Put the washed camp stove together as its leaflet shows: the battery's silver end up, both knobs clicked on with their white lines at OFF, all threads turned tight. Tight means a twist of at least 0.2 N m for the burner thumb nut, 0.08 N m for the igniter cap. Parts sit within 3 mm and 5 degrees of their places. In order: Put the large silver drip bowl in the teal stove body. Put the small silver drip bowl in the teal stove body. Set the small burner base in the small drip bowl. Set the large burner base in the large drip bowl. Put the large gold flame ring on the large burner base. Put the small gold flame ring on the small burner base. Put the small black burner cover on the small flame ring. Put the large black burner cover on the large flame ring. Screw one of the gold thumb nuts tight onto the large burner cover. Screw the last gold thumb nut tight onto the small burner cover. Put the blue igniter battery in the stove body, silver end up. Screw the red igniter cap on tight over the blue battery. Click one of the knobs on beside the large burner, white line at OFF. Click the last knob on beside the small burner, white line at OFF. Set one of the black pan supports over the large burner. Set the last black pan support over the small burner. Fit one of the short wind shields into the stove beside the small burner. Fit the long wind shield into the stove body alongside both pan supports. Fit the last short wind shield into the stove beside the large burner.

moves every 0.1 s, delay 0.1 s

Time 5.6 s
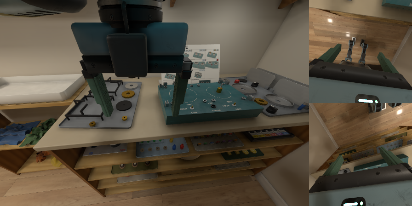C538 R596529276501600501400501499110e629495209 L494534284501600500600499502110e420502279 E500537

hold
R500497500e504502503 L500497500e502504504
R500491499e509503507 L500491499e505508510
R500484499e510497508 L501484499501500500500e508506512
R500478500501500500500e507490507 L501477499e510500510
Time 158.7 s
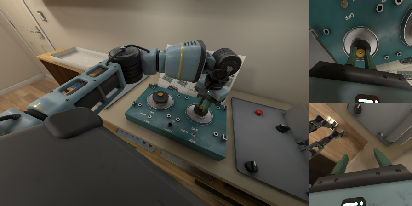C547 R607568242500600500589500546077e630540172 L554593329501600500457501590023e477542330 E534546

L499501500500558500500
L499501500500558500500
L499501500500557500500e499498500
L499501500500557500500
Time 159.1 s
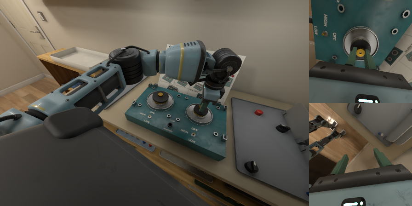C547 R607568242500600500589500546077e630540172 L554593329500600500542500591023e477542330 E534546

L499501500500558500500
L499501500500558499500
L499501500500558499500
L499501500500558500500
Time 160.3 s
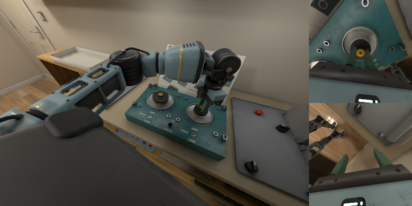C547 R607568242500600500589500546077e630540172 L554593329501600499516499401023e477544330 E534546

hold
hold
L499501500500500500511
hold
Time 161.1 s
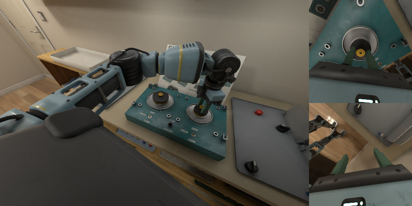C547 R607568242500600500589500546077e630540172 L554593329501600499513499401034e477544330 E534546

L500500500500455500500
L500500500500446500500e500496500
L500500500500444500500
L500500500500444500500
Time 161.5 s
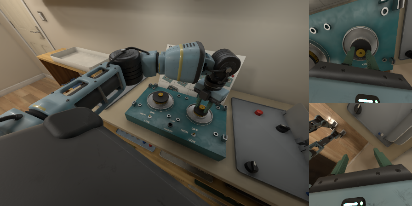C547 R607568242500600500589500546077e630540172 L554593329501600500571499430034e477543330 E534546

L500501500500444501500
L500500501500444500500
L500500500500444500500
L500500500499444500500
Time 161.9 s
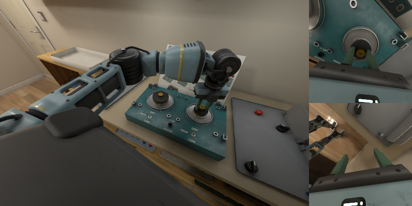C547 R607568242500600500589500546077e630540172 L554593330501600500600499508034e477543330 E534546

L500500500499444500500
L500500500500443500500
L500500499500445500500
L500500500500444500500e499495500
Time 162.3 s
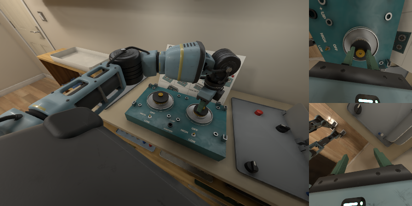C547 R607568242500600500589500546077e630540172 L554593329500600499560500580034e477543330 E534546

L500500500500444500500
L500500500500444500500
L500500500500444500500
L500500500500444500500
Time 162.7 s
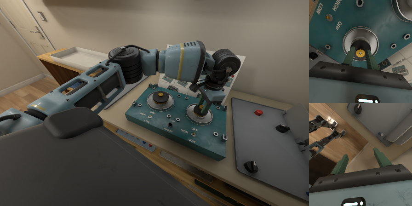C547 R607569242500600500589500546077e630540172 L554593329501600500480501598034e477542330 E534546

L500500500500443500500
L500500500500444501500
L500500501500444501500
L500500500500444500500
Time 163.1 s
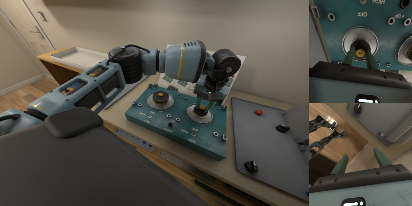C547 R607569242500600500589500546077e630540172 L554593329500600500412500548034e477541330 E534546

L500500500500445500500
L500500500500445500500e499495500
L500500500500444500500
L500500500500445500500
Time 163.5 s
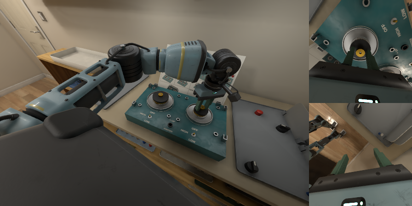C547 R607568242500600500589500546077e630540172 L554593329501600500406501466034e477540330 E534546

L500500500500457500500
L500500500500474500479
L500500500500488500500
hold
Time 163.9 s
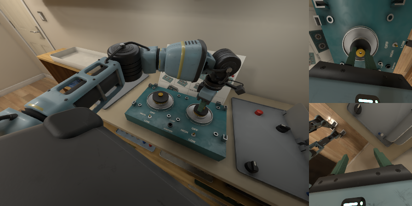C547 R607568242500600500589500546077e630540172 L554593329501600500438500422024e477539330 E534546

hold
L500500500500501500490
L500500500500519500490
L500500500500541500500
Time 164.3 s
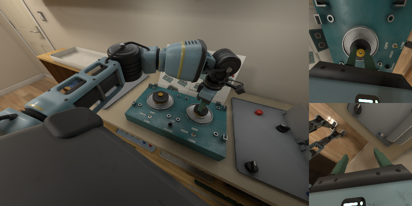C547 R607568242500600500589500546077e630540172 L554593329501600500435500424023e477539330 E534546

L500500500500553500500
L500500500500555500500
L500500499500555500500
L499500499500555500500
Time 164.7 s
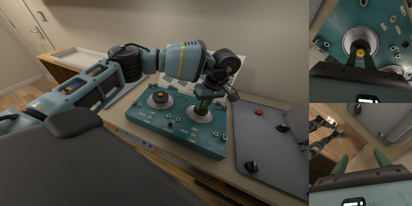C547 R607568242500600500589500546077e630540172 L554593329501600500400501492023e477540330 E534546

L499500499500556500500
L499500499500556500500
L499500499500556500500
L499500500500555500500
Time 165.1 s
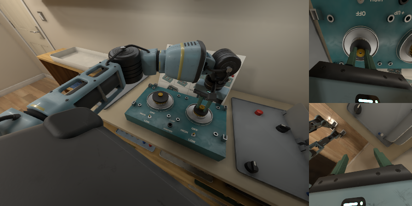C547 R607568242500600500589500546077e630540172 L554593329501600500428501570023e477541330 E534546

L499500500500555500500
L498500500500555500500
L498500500500555500500
L498500500500555500500e499498500
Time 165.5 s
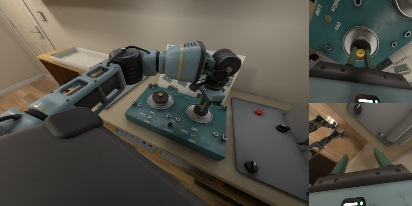C547 R607568242500600500589500546077e630540172 L554593329501600500504500600023e477542330 E534546

L498500500500555500500
L498500501500555500500
L499500501500556500500
L499500501500555500500
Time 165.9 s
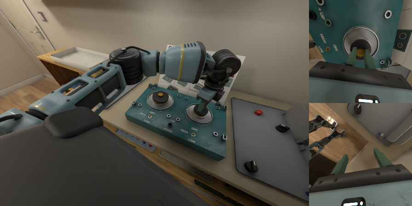C547 R607569242500600500589500546077e630540172 L554594329500600500578500563023e477543330 E534546

L499500501500555500500
L499500501500555499500
L499500501500555499500
L499500501500555500500
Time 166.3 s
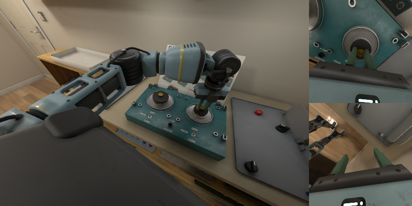C547 R607569242500600500589500546077e630540172 L554594329500600500599500484023e477543330 E534546

L500500501500556500500
L500500501500556499500
L500500501500556499500
L500500501500554500500
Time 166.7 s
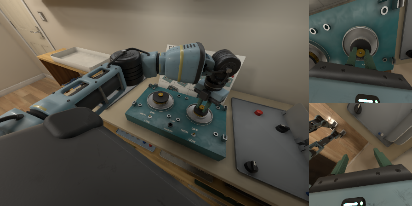C547 R607569242500600500589500546077e630540172 L554594329500600500553500415023e477544330 E534546

L500500501500536500500
L500500501500514500500
hold
hold
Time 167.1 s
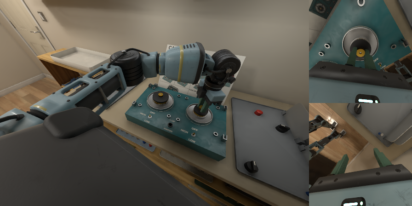C547 R607569242500600500589500546077e630540172 L554594329500600500513500401023e477544330 E534546

L500500500500500500511
hold
hold
hold
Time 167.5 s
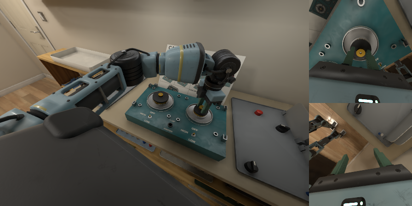C547 R607569242500600500589500546077e630540172 L554594329500600500512500401034e477544330 E534546

L500500500500491500500
L500500500500469500500
L500500500500451500500
L500500500500445500500e500496500
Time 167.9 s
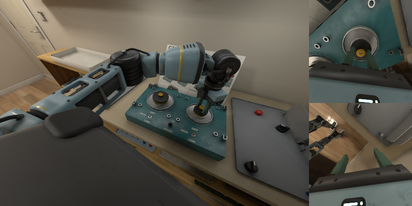C547 R607569242500600500589500546077e630540172 L554594329500600500542500409034e477544330 E534546

L500500500500444500500
L500500500500444500500
L500500500500443500500
L500500500500444500500
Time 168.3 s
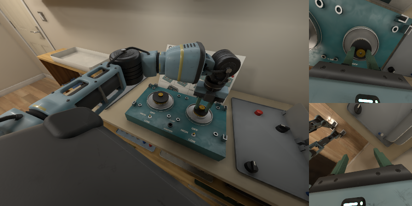C547 R607569242500600500589500546077e630540172 L554594329500600500596500472034e477543330 E534546

L500500500500444500500
L500500500500445500500
L500500500500445500500
L500500500500444500500
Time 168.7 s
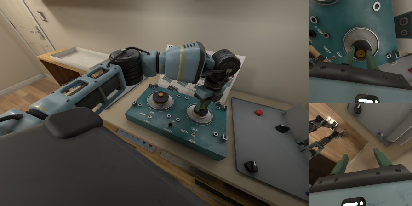C547 R607569242500600500589500546077e630540172 L554594329500600500584500554034e477543330 E534546

L500500500500443500500e499496500
L500500500500443500500
L500500500500444500500
L500500500500444500500
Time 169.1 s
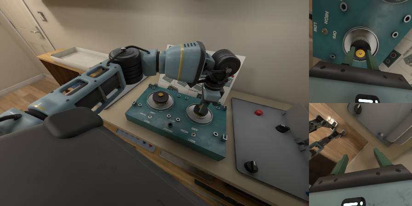C547 R607569242500600500589500546077e630540172 L554594329500600500514500599034e477542330 E534546

L500500500500444500500
L500500500500444500500
L500500500500444500500
L500500500500444500500
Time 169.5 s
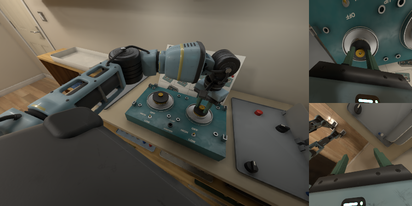C547 R607569242500600500589500546077e630540172 L554594329501600500435501576034e477542330 E534546

L500500500500444500500
L500500500500444500500e500495500
L500500500500444500500
L500500500500444500500
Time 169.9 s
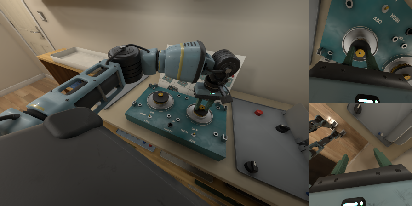C547 R607569242500600500589500546077e630540172 L554594329501600500400501501034e477541330 E534546

L500500500499444500500
L500500500499448500500
L500500501500462501500
L500500500500478501479
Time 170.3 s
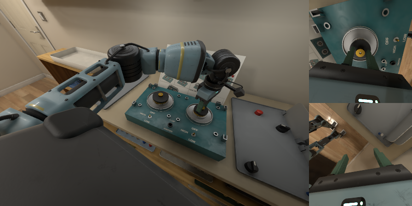C547 R607568242500600500589500546077e630540172 L554594329501600500429501429034e477540330 E534546

L500500500500491500500
L500500500500498500500
hold
L500500500500506500490
